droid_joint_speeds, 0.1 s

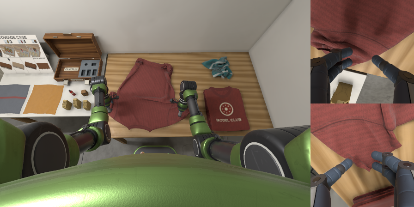R joints -5 4 77 12 -115 23, 420 -178 90, 6 -5 -100, 96 -27 7, 35, tips 0 -27 145, 12 25 146, -12 25 146. L joints 13 12 66 -3 -114 -3, 451 316 86, 5 3 -100, -98 -18 -5, 36, tips 0 27 145, 12 -26 146, -12 -26 146. Torso joints 841. Base. Head 0 68. Camera 91 0 1021, 37 0 -93, 0 -100 0

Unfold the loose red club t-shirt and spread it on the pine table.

[-0.34, -0.10, 0.04, 0.00, 0.02, -0.09, 0.72, 0.000, 0.000, 0.000, 0.000, 0.000, 0.000, 0.000, 0.000, 0.000, -0.07, -0.10, 0.05, -0.27, 0.03, -0.52, 0.72, 0.000, 0.000, 0.000, 0.000, 0.000, 0.000, 0.000, 0.000, 0.000, 0.000, 0.000, 0.000, 0.00, 0.00, 0.00]
